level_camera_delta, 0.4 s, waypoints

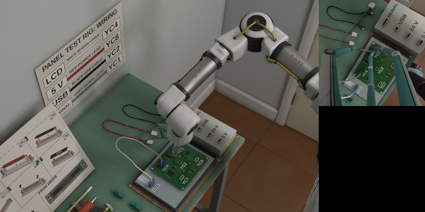R 62 1368 938, -5 93 35, 81 24 -54, 42, tips 0 -51 199, 19 1 204, -11 1 202. Base. Camera 1437, 0 78 63, 100 0 0

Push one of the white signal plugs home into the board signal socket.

R499501498499500500519t500500500i512507500m485509499 B500500500
